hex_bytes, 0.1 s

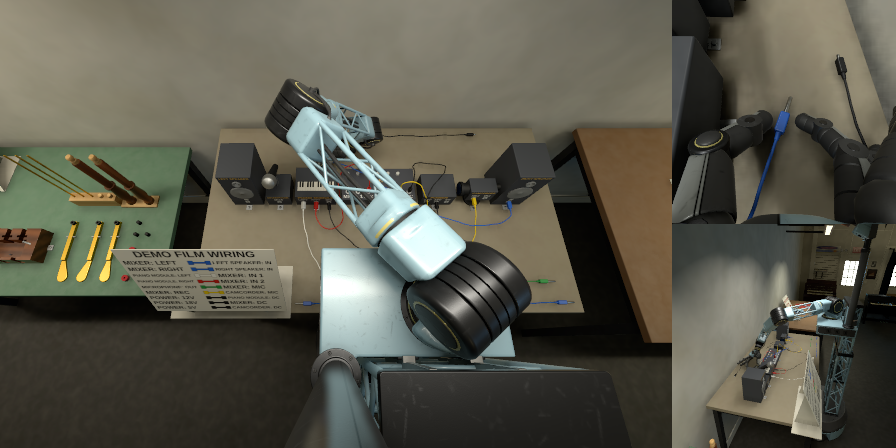R -71 1082 729, -70 71 11, 12 -4 99, 27, tips 0 -26 176, 30 125 157, 0 24 178, -30 121 160. Base. Head 0 69. Camera 1111, 0 93 36, 100 0 0

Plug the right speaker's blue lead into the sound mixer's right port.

7EF7FF821800800800D24800800800800800800800800800800800800800800800800800
